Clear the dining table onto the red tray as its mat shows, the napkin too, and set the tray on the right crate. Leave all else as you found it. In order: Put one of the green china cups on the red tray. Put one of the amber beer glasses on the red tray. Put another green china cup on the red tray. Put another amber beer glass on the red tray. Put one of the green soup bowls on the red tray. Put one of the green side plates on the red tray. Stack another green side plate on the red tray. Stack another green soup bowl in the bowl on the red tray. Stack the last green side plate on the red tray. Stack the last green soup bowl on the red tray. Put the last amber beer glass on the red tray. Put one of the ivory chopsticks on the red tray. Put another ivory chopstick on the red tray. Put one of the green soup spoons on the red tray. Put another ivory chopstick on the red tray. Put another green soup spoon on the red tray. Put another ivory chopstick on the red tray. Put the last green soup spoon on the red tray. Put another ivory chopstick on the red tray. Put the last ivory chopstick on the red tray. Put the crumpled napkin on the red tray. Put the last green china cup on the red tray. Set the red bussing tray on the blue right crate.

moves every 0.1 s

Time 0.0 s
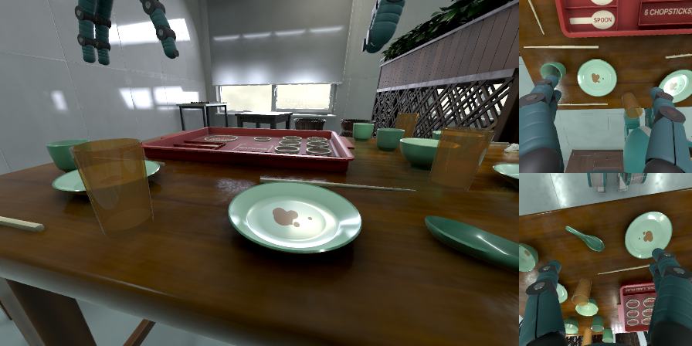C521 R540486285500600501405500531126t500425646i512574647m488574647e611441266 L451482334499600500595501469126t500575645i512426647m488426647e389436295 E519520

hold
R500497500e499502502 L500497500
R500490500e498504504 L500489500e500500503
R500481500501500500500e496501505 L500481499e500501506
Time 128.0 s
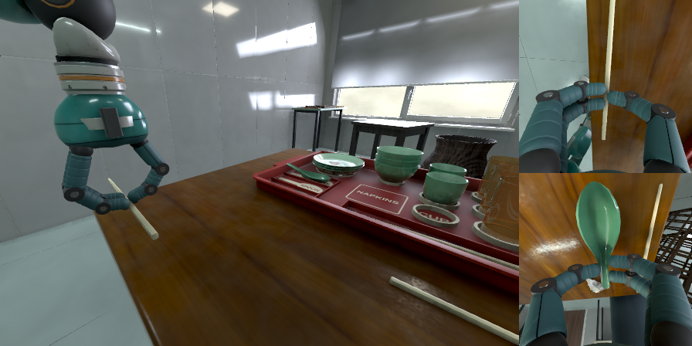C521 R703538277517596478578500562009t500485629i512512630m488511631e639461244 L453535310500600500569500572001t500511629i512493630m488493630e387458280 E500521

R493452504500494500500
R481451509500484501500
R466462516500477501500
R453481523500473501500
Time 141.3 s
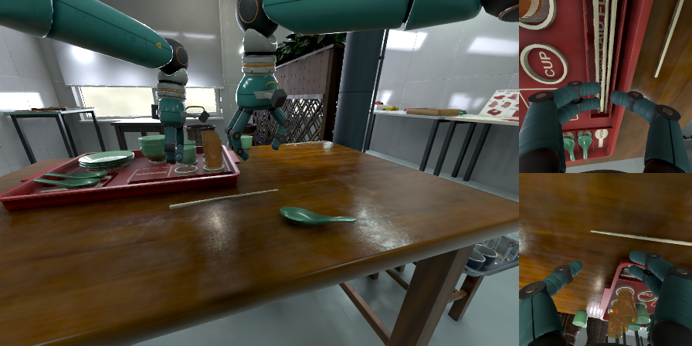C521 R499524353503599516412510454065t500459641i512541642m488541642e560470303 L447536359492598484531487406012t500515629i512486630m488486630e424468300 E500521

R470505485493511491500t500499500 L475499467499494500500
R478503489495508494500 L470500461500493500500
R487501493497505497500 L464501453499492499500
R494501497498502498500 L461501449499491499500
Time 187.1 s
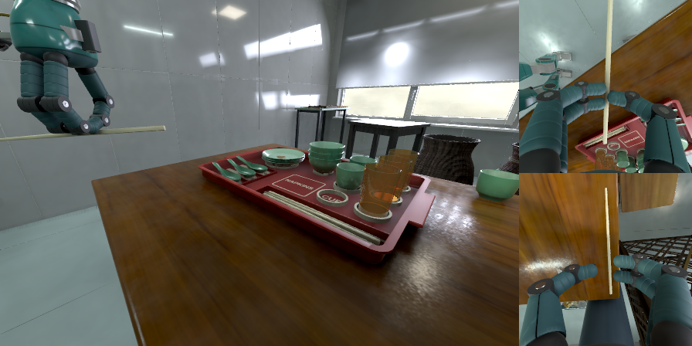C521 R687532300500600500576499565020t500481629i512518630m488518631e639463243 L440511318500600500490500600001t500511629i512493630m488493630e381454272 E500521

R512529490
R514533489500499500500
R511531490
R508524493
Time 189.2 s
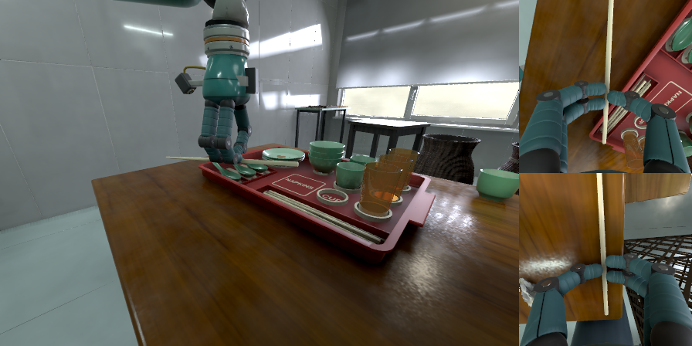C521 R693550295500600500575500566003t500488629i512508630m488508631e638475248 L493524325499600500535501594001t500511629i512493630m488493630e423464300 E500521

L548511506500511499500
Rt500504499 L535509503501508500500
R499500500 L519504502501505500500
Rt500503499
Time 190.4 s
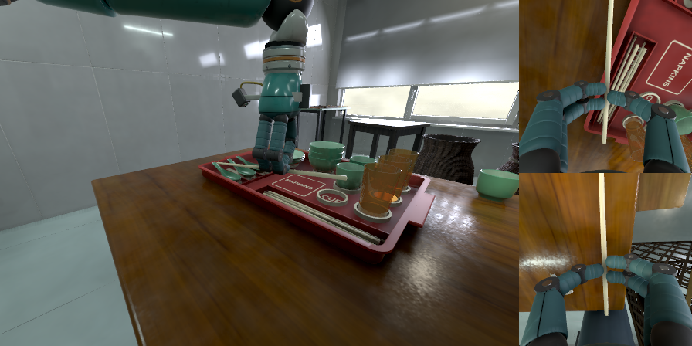C521 R682540297500600500571500571002t500489629i512508630m488508630e640460239 L509528327500600500547500588001t500511629i512493630m488493630e439467302 E500521

R441486511500491501500
R438486512500491501500
R443486512500491501500
R455489510500493501500
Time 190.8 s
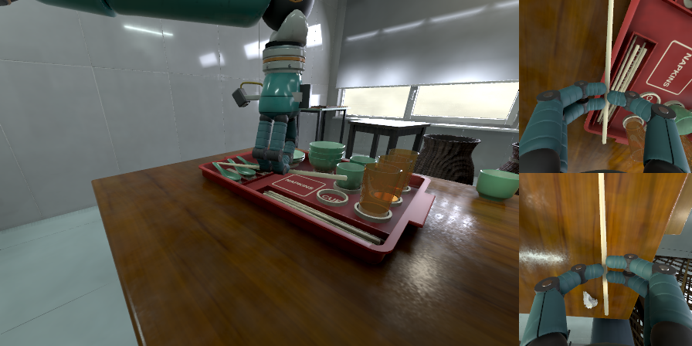C521 R656533302501600500560500580002t500489629i512508630m488508630e638447235 L509528327500600500547500588001t500511629i512493630m488493630e439467302 E500521

R470493507500495501500
R486497503
hold
hold
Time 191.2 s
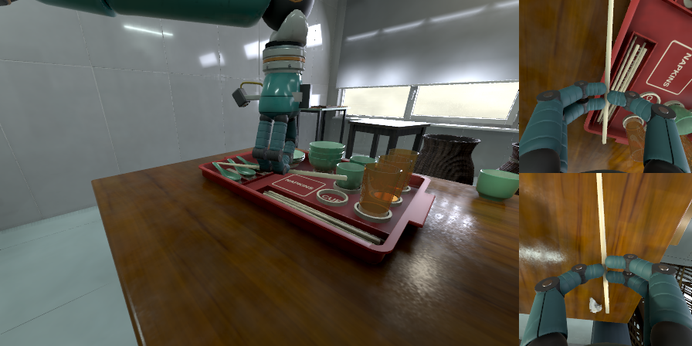C521 R648531304500600500557500582001t500489629i512508630m488508630e638446235 L509528327500600500547500588001t500511629i512493630m488493630e439467302 E500521

hold
hold
B501501497
B502506485
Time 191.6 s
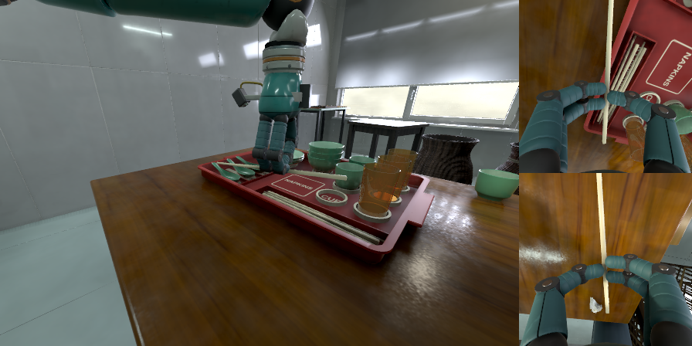C521 R648532304500600500557500582001t500489629i512508630m488508630e638446235 L509528327500600500547500588001t500511629i512493630m488493630e438467302 E500521

B505514468
B507521452
R498498500 B509525442
B511527437
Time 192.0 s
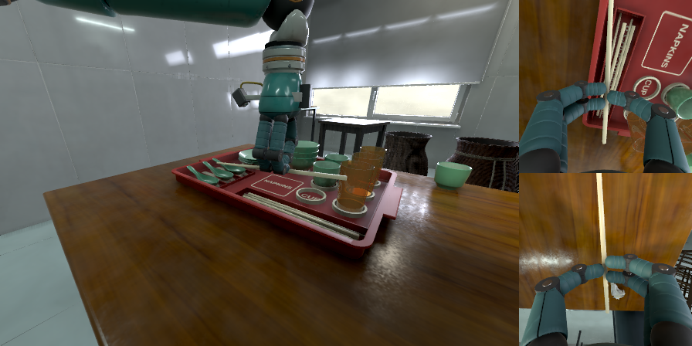C521 R648531304500600500557500582001t500489629i512508630m488508630e639446238 L509528327500600500547500588001t500511629i512493630m488493630e438467300 E500521

Ri500498499 B511527437
B509524443
B507518455
Rm500498500 B504512471
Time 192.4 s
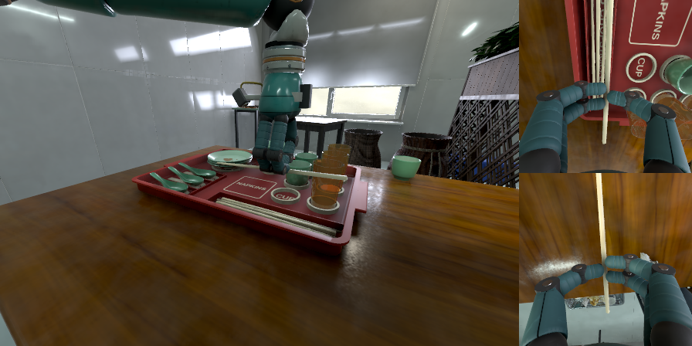C521 R648531304500600500557500582001t500489629i512508630m488508630e638446236 L509528327500600500547500588001t500511629i512493630m488493630e439467301 E500521

B502505488
hold
hold
hold
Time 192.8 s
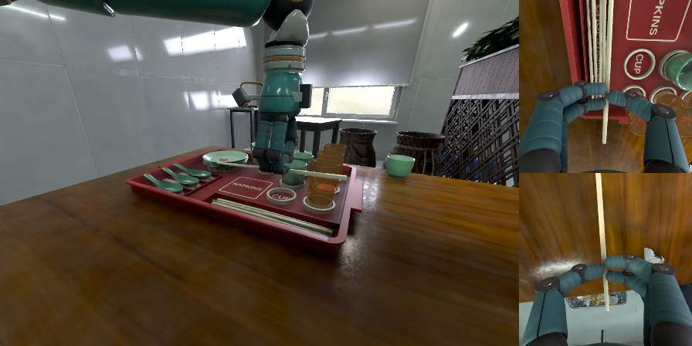C521 R648531304500600500557500582001t500489629i512508630m488507631e638446235 L509528327500600500547500588001t500511629i512493630m488493630e438467302 E500521

hold
hold
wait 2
L498512497494499500500
L497524495488499500500
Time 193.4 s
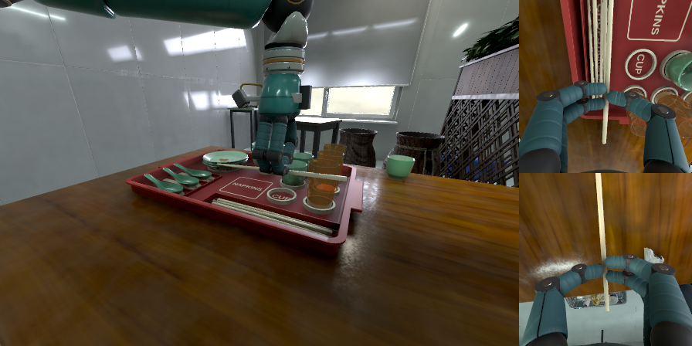C521 R648531304500600500557500582001t500489629i512508630m488507631e638446235 L508530326500600497546503588001t500511629i512493630m488493630e439468302 E500521

L496531494485499499500
L496532493486499499500
L496527496491499500500
L497519499496500500500
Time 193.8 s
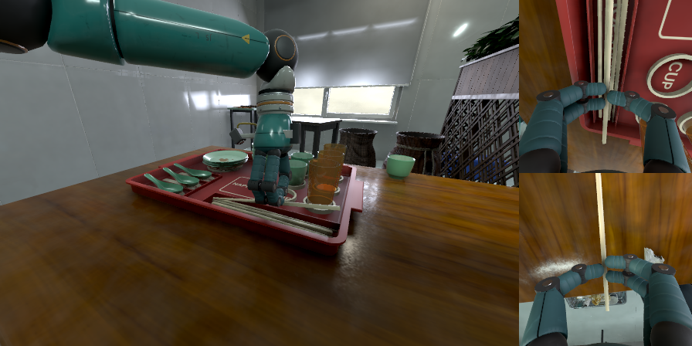C521 R648531304500600500557500582001t500489629i512508630m488507631e638446235 L507543323501597477545520587001t500511629i512493630m488493630e441478301 E500521

Rm500497498 L495510502
L492504503
L494501503
hold
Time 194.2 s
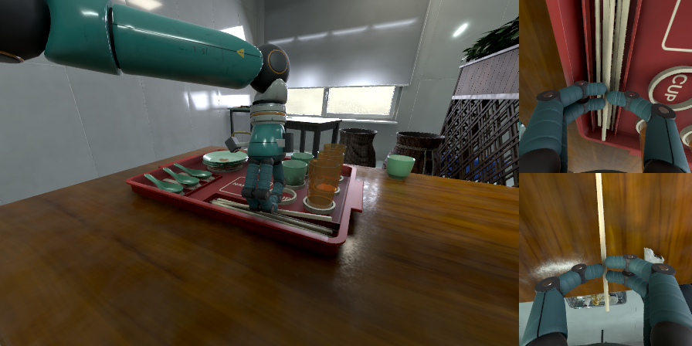C521 R648531304500600500557500582001t500489629i512507630m488507631e638446235 L504546324501597476545521587001t500511629i512493630m488493630e440479301 E500521

hold
hold
R484496502 L500499500t500498499i500501500m500501500
R467492505500499500500 Lt500501500i500501500m500501500
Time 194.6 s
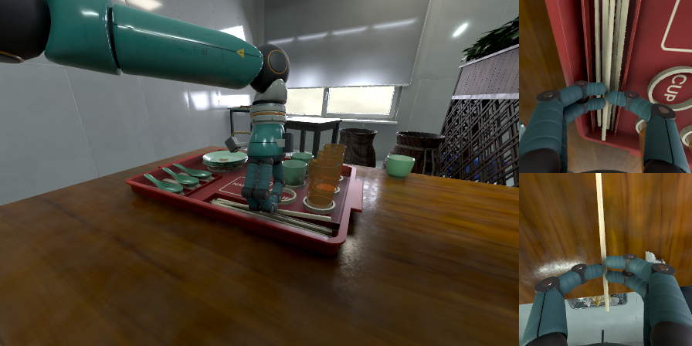C521 R644530304500600500557500582001t500489629i512507630m488507631e638446235 L504546324501597477545521587001t500511629i512493631m488493631e440479301 E500521

R453488507 L500498500t500502500i500498500m500498500
R444486509500498501500 Lt500503500i500497500m500497500
R440486509 L500499500t500505500i500493500m500493500
R440486509500499500500 L499497500
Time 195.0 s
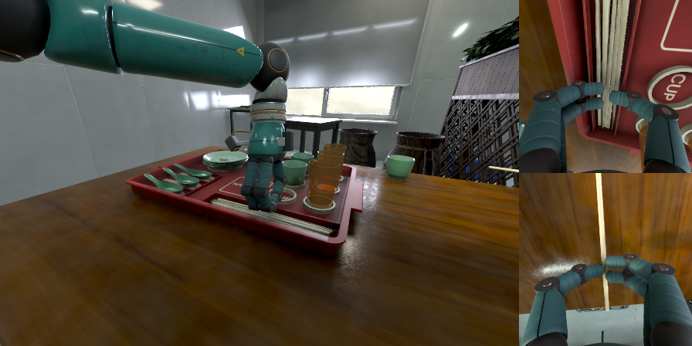C521 R620524307500600500555500584001t500489629i512507630m488507631e638447236 L504545324501597477545521587008t500514629i512489630m488489631e440479301 E500521

R440486509500498500500 L494487497500498500500t500502500
R440485509 L485479494500496500500
R440485509500499501500 L467482486500492500500i500499500m500499500
R440485509500498501500e489529539 L450491479499489500500
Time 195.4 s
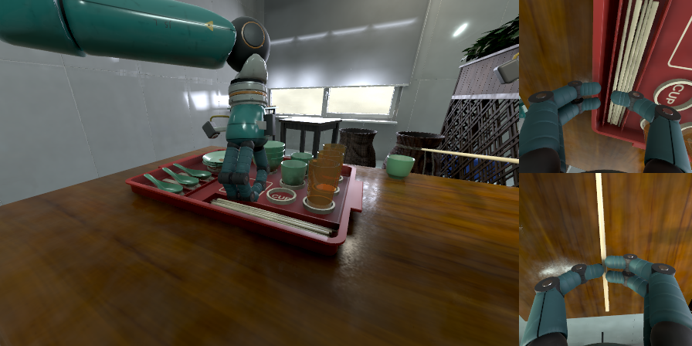C521 R593518311500600500553500585001t500489629i512507630m488507631e637461248 L494538319503597477537520590012t500516629i512486631m488486631e429475301 E500521

R439486509 L441495476499488500500
R440486509500499500500 L441496475499488500500
R440486508500498501500e471515548 L442497475499488500500
R440485508e469500545 L447500476499488500500
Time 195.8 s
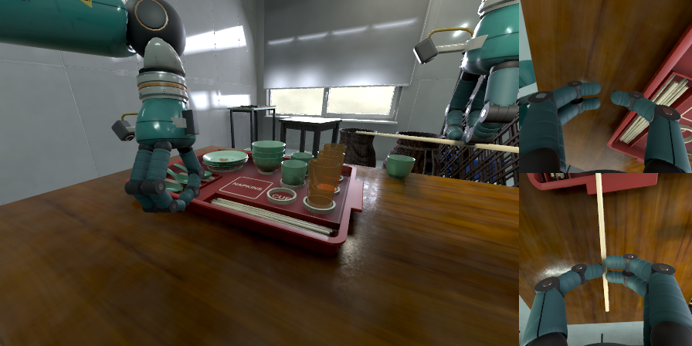C521 R570512314500600500551500586001t500489629i512507630m488507631e627470268 L471537310507597478522520595013t500516629i512486631m488486631e401473290 E500521

R440485508500499500500e464490544 L463512483500492500500
R441485509500498500500e461483541 L481522492500496500500
R442486509e459481537 L494517498
R442486509500499501500e455482534 L499506500
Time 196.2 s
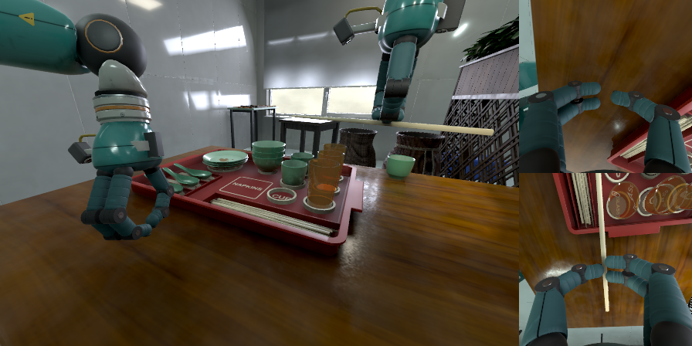C521 R541505318500600500549500587001t500489629i512507630m488507631e610464286 L461543305509597478514521597013t500516629i512486631m488486631e391474283 E500521

R441485508500498501500e451486531
R440487508e450482526
R441496508500498500500e449486522
R445508508e451498518
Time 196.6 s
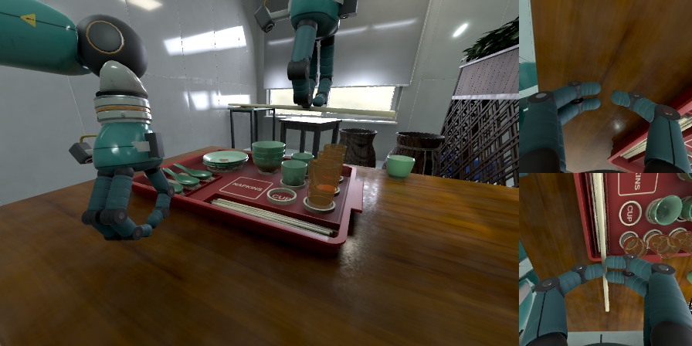C521 R515502321501600499546501589001t500489629i512507630m488507631e588457298 L461543305508597478514521597013t500516629i512486631m488486631e391474283 E500521

R461530505501499501500
R478547503501499501500
R492555501
R498550500
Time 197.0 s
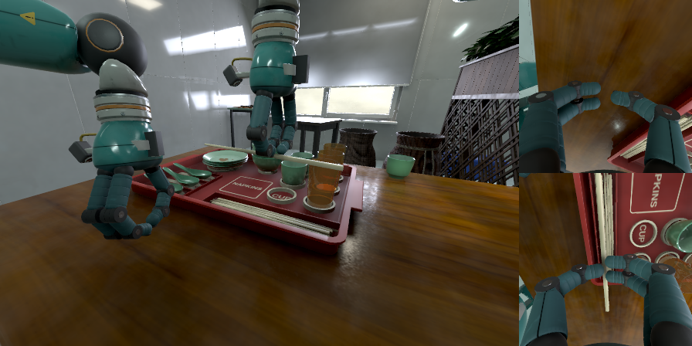C521 R506521322500600499545501589001t500489629i512507630m488507631e577466301 L461543305508597478514521597013t500516629i512486631m488486631e391474283 E500521

R500534499
R500517499
R500506500
R501503500
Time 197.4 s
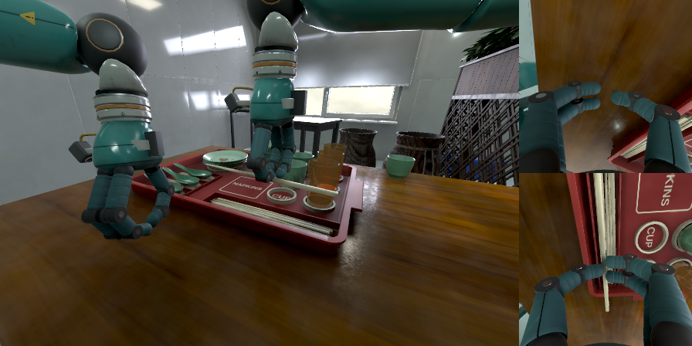C521 R506528322500600500545500589001t500489629i512507630m488507631e578472301 L461543305508597478515521597013t500516629i512486631m488486631e391474283 E500521

hold
hold
hold
R501510499496499499500
R502521498491499499500
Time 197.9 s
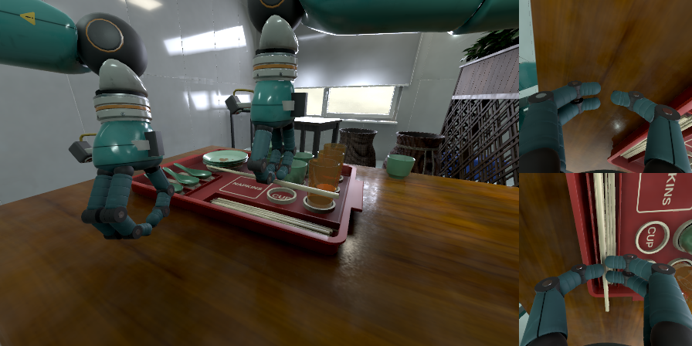C521 R506530322500600497545502589001t500489629i512507630m488507631e577473301 L461543305508597478514521597013t500516629i512486631m488486631e391474283 E500521

R502525498489500499500
R502524498490500499500e491511500
R500519499494499499500
R497513501
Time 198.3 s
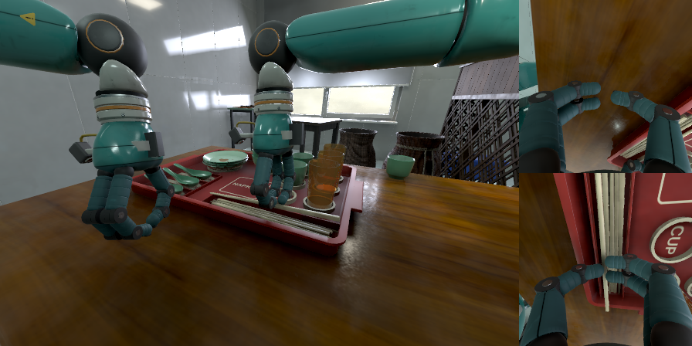C521 R507540321502599484544514589001t500489629i512507630m488507631e574479301 L461543305508597478515521597013t500516629i512486631m488486631e391474283 E500521

R495508503
R493503504
hold
hold
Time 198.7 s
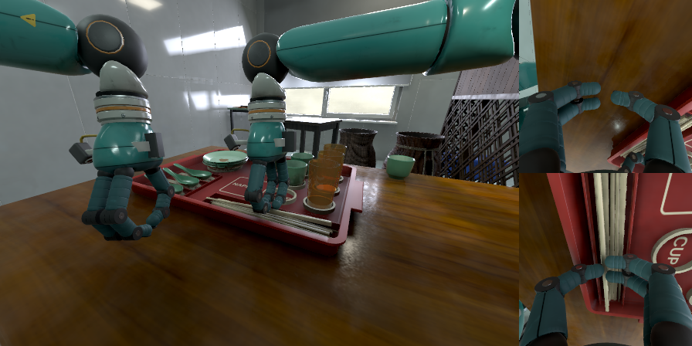C521 R505543322502599483544514589001t500489629i512507630m488507631e571480301 L461543305508597478515521597013t500516629i512486631m488486631e391474283 E500521

hold
R500499500t500501500i500499500m500498499
Rt500501500i500499500m500499500
R499499500t500498500i500502500m500502500
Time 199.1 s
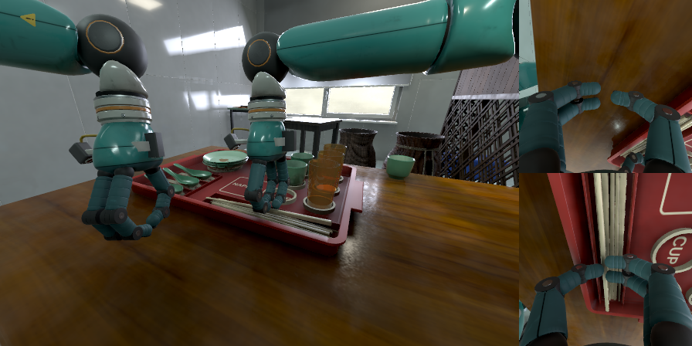C521 R505542322502599484544514589001t500489629i512507630m488507631e571480301 L461543305508597478515521597013t500516629i512486631m488486631e391474283 E500521

R500498500t500497500i500504500m500503500
R500498500t500495500i500505500m500506500
R500497500i500505500m500506500
R500490500t500498500i500504501
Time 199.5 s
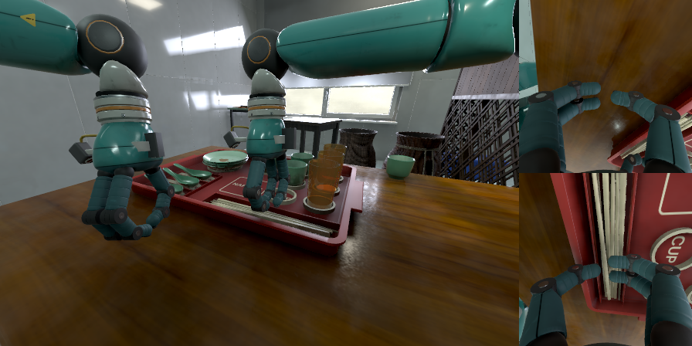C521 R504541322502599484544514589011t500485629i512512630m488513631e571479301 L461543305508597478515521597013t500516629i512486631m488486631e391474283 E500521

R500482500
R500479500
R500480500
R500488500
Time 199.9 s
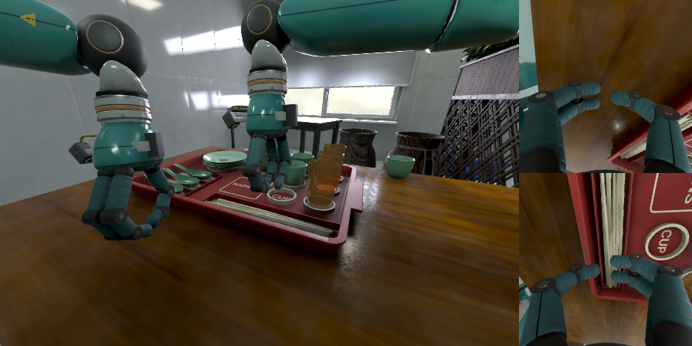C521 R505532322502599484544514589012t500484629i512514630m488514631e572475302 L461543305508597478515521597013t500516629i512486631m488486631e391474283 E500521

hold
R500500500
hold
Rm500501500
Rt500493507i500507506m500507506
Rt500476516i500525516m500525516
Rt500457517i500541517m500541517
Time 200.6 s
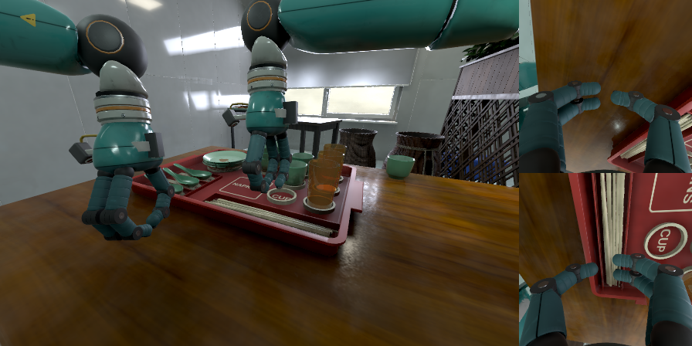C521 R505532322502599484544514589027t500477636i512521637m488522637e572475302 L461543305508597478515521597013t500516629i512486631m488486631e391474283 E500521

Rt500452510i500548510m500547510
Rt500465502m500534502
Rt500478497i500520498m500520498
Rt500490498i500511498m500511498
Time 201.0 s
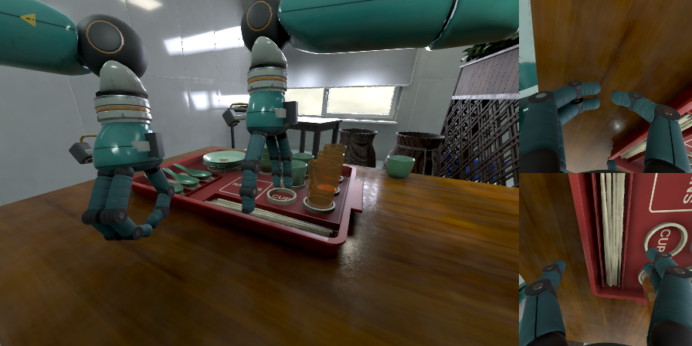C521 R505532322502599484544514589121t500429647i512568648m488568648e572475302 L461543305508597478515521597013t500516629i512486631m488486631e391474283 E500521

hold
hold
R500499500t500505500i500495500m500496500
Rt500513500i500488500m500488500
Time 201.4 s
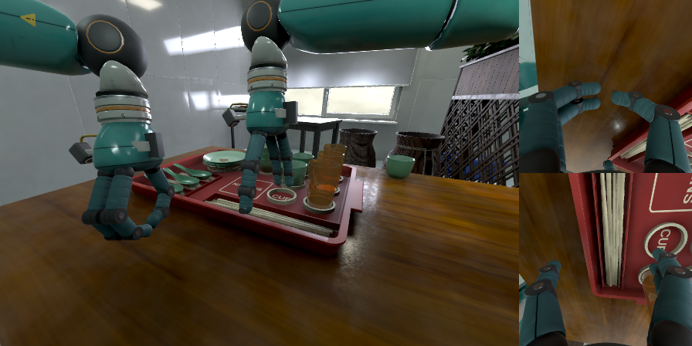C521 R505532322502599484544514589126t500426646i512573647m488573647e572475302 L461543305508597478515521597013t500516629i512486631m488486631e391474283 E500521

R500499501i500488500m500488500
Rt500510500i500489500m500489500
Rt500507500i500489500m500489500
Rt500506500i500489500m500489500
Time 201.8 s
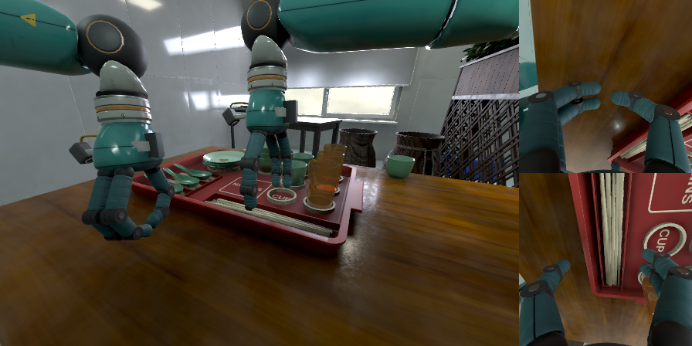C521 R505532322502599484544514589101t500440646i512558647m488558647e572475302 L461543305508597478515521597013t500516629i512486631m488486631e391474283 E500521

Rt500505500i500489500m500489500
Rt500506500i500489500m500489500
Rt500507500i500489500m500489500
Rt500508500i500489500m500489500
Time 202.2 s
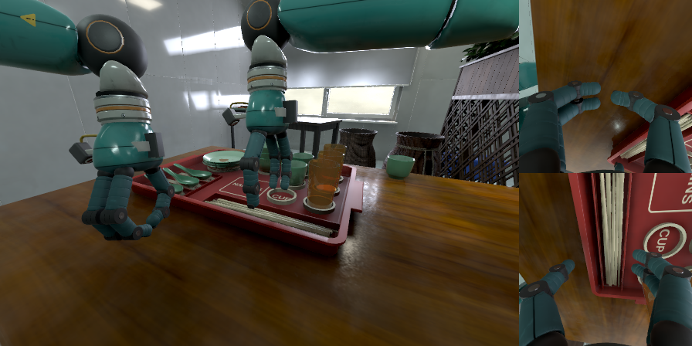C521 R505532322502599484544514589081t500447646i512545647m488545647e572475302 L461543305508597478515521597013t500516629i512486631m488486631e391474283 E500521

Rt500509500i500488500m500488500
Rt500509500i500495500m500495500
Rt500509500i500495500m500495500
Rt500509500i500496500m500496500
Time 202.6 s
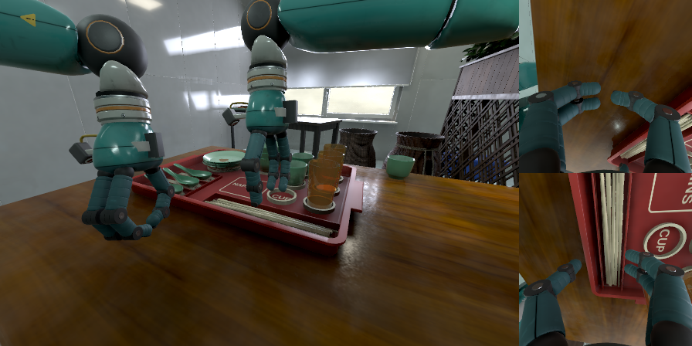C521 R505532322502599484544514589062t500457646i512536647m488536647e572475302 L461543305508597478515521597013t500516629i512486631m488486631e391474283 E500521

Ri500499500m500499500
Rt500509498i500491498m500491498
Rt500501500i500499500m500499500
R500497500t500505499i500496499m500496499
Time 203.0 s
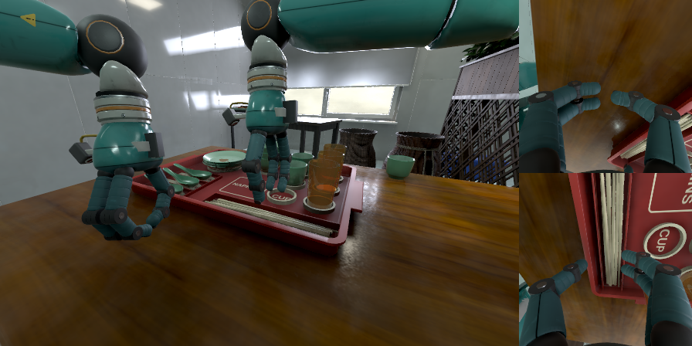C521 R505532322502599484544514589047t500466645i512530646m488530646e572475302 L461543305508597478515521597013t500516629i512486631m488486631e391474283 E500521

R500483500t500501501i500502501m500502501
R504468500500501500500t500502500
R517460500500502500500
R532461499501503500500i500501500m500501500e530476495
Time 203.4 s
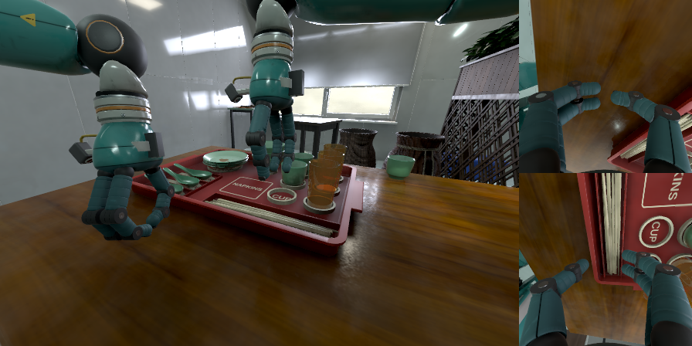C521 R506522322502599484545514588047t500467646i512531647m488531647e575469302 L461543305508597478515521597013t500516629i512486631m488486631e391474283 E500521

R547476499501504500500
R557492498501505500500
R561502498501505500500
R560504499501505500500
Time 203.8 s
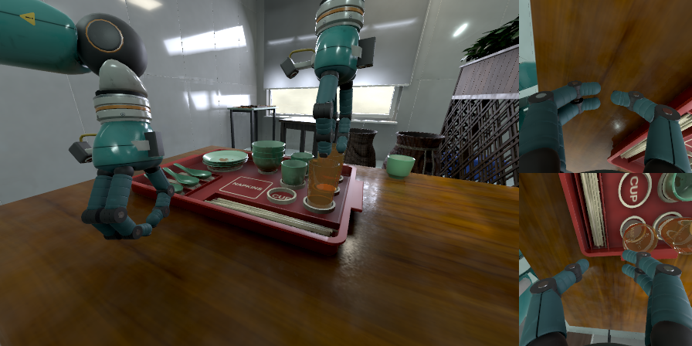C521 R531514322500599486551512585048t500467645i512532647m488532647e596465295 L461543305508597478514521597013t500516629i512486631m488486631e391474283 E500521

R560505499501505500500
R560505498501505499500
R561506498502505499500e540492466
R560506498502505500500e537490464
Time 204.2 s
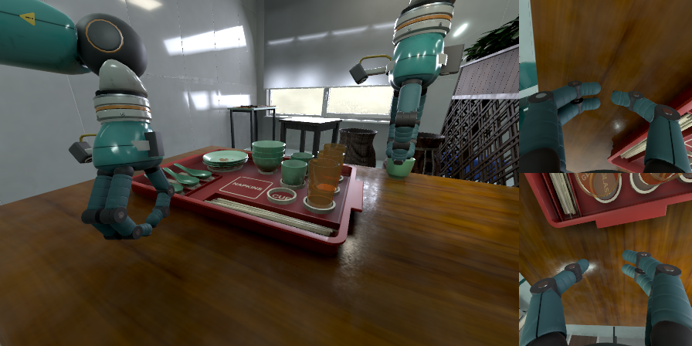C521 R557516321500599489558509581048t500467645i512532647m488532647e616463281 L461543305509597478515521597013t500516629i512486631m488486631e391474283 E500521

R560505498501505500500
R560505498501505499500
R560505499502505499500
R561505498502504499500
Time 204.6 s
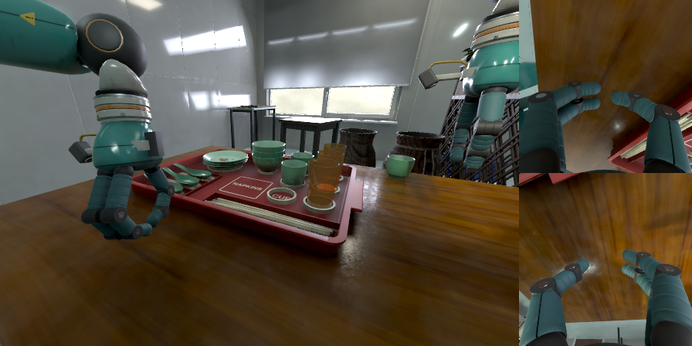C521 R584519321499600491564507577048t500467645i512532647m488532647e629459265 L461543305509597478515521597013t500516629i512486631m488486631e391474283 E500521

R561505498502504499500
R560505498502505500500
R560505498501505500500
R560505498501505499500
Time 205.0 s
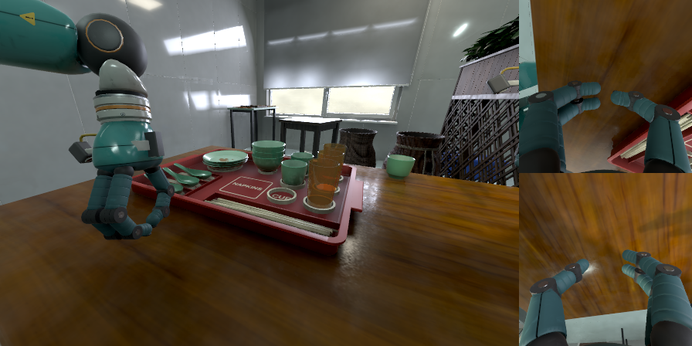C521 R611521320498600494569506572048t500467645i512532647m488532647e635456253 L461543305509597478515521597013t500516629i512486631m488486631e391474283 E500521

R560506498502505499500
R561505498502505499500
R561505498502505498500e502497494
R560505499502505498500e501500498
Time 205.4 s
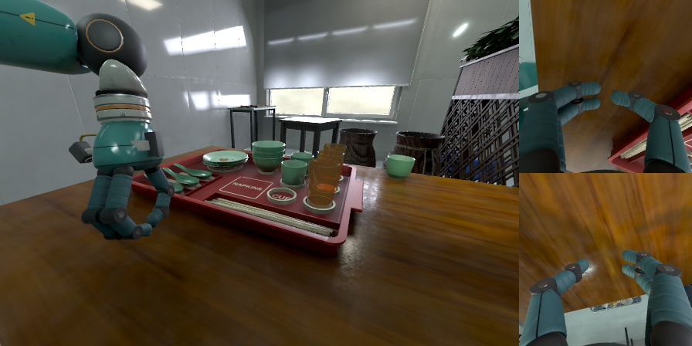C521 R637523320499600497575503567048t500467645i512532647m488532647e636454248 L461543305508597478514521597013t500516629i512486631m488486631e391474283 E500521

R560505498502505499500e500504503
R559506498501505499500
R553507498501504499500
R544508498502504498500
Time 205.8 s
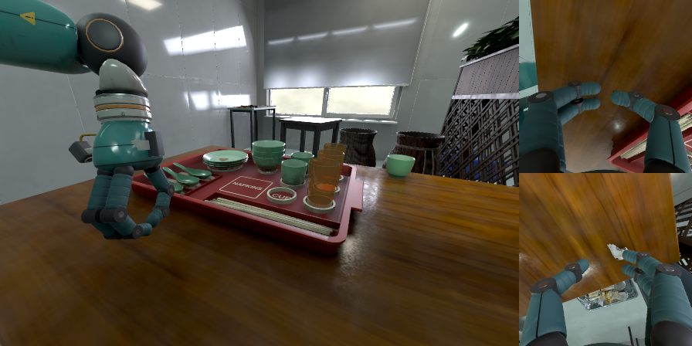C521 R662526319499600499579502561048t500467645i512532647m488532647e636458251 L461543305508597478514521597013t500516629i512486631m488486631e391474283 E500521

R526510499
R509508500
R501505500
R499503500
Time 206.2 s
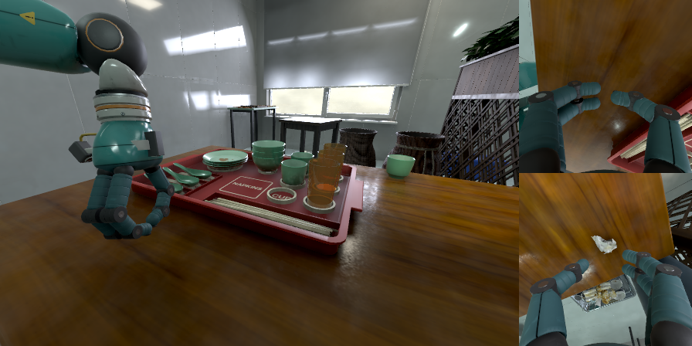C521 R669529319500600500580500559048t500467645i512532647m488532647e635461253 L461543305508597478514521597013t500516629i512486631m488486631e391474283 E500521

hold
R500501500
hold
hold
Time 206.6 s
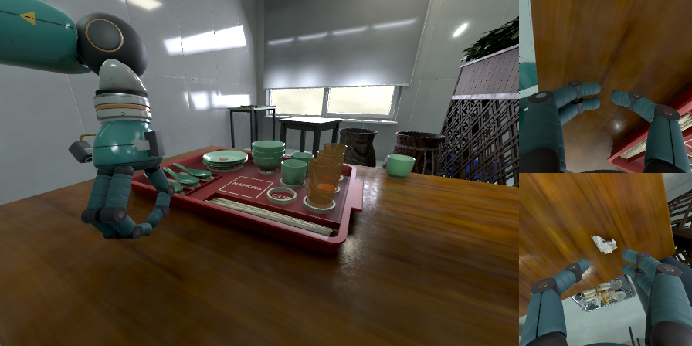C521 R669530319500600500580500559048t500467645i512532647m488532647e635461253 L461543305508597478514521597013t500516629i512486631m488486631e391474283 E500521

R499501501500492500500t500496500i500504500m500504500
R499503501499483500500
R499506501499475501500
R499507501500470501500
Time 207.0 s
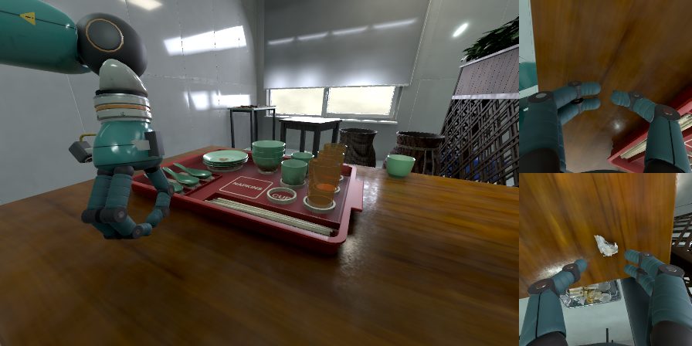C521 R669532319500600500560501580054t500464645i512535647m488535647e635462254 L461543305508597478515521597013t500516629i512486631m488486631e391474283 E500521

R499506501500468500500
R499506500500467500500
R498507500499466500500
R498507501499466500500e499500502
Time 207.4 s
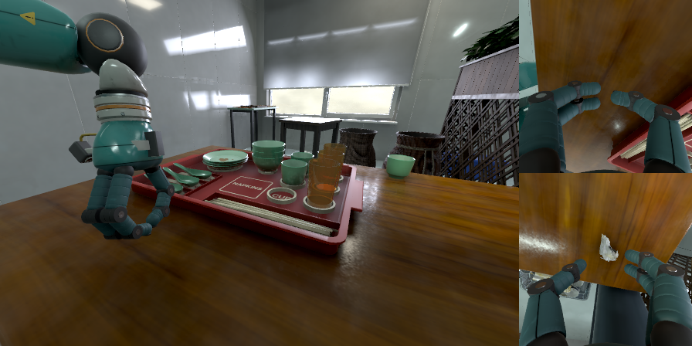C521 R668534320500600500514500599055t500464645i512535647m488536647e635464254 L461543305508597478515521597013t500516629i512486631m488486631e391474283 E500521

R499507501499467501500
R500508501500469501500
R500516500500477500500
R500521500500487500500
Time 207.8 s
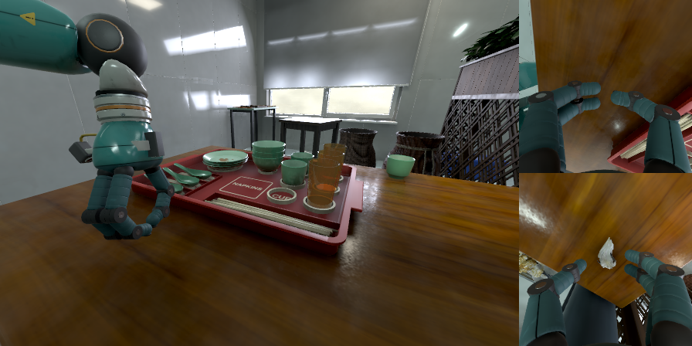C521 R668540320500600500474500597055t500464645i512535647m488536647e635465255 L461543305508597478515521597013t500516629i512486631m488486631e391474283 E500521

R500521499500494500500
R500516500
R500509500
hold
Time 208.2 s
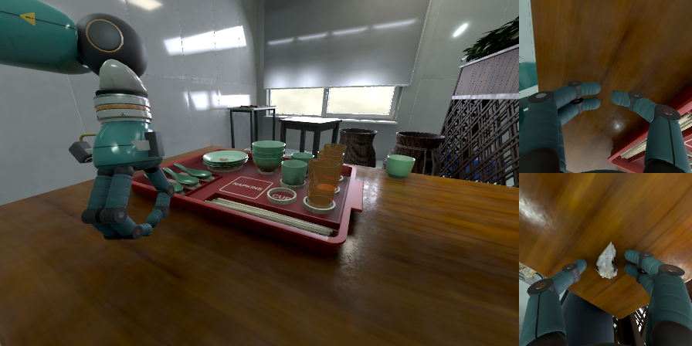C521 R668545320500600500471500596055t500463645i512535646m488535647e635469256 L461543305508597478515521597013t500516629i512486631m488486631e391474283 E500521

Ri500501500
hold
Rt500504500i500496500m500496500
Rt500512500i500488500m500488500
R500501500t500512500
Rt500512500i500488500m500488500
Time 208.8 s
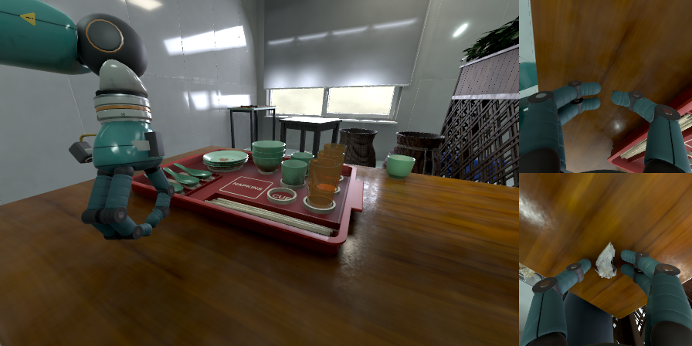C521 R668545320500600501471499596038t500472646i512527646m488528647e635469255 L461543305508597478515521597013t500516629i512486631m488486631e391474283 E500521

R500500499t500512500i500488500m500488500
Rt500512500i500489500m500488500
Rt500508500i500489500m500488500
Rt500510497i500493498m500492498
